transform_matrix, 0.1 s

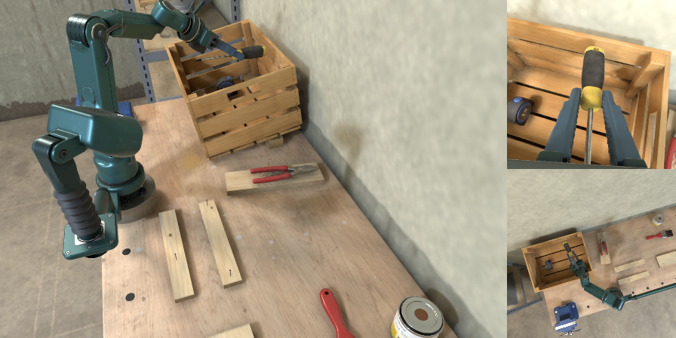R 360 195 268, 77 19 -61, 22 -98 -4, 26. Camera 106 -759 682, 22 73 -64, 95 -31 -3
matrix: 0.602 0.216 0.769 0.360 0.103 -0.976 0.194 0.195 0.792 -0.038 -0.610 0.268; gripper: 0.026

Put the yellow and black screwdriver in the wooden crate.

matrix: 0.654 0.337 0.677 0.370 0.191 -0.940 0.283 0.252 0.732 -0.056 -0.679 0.203; gripper: 0.000
